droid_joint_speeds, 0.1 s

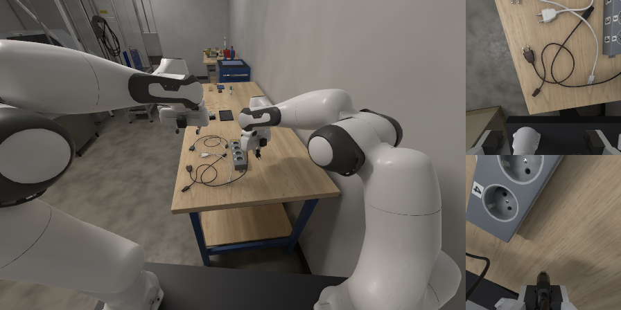R joints 26 32 -1 87 3 73 -22, 653 -75 108, -20 -5 -98, 71 -70 -11, 12. L joints 7 -10 6 119 1 70 12, 552 248 280, 0 0 -100, 0 -100 0, 80. Camera -79 6 666, 78 5 -63, 7 -100 0

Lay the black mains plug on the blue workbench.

[0.03, 0.51, -0.07, -0.72, -0.13, 0.87, 0.18, 0.99, 0.00, 0.00, 0.00, 0.00, 0.00, 0.00, 0.00, 0.00]
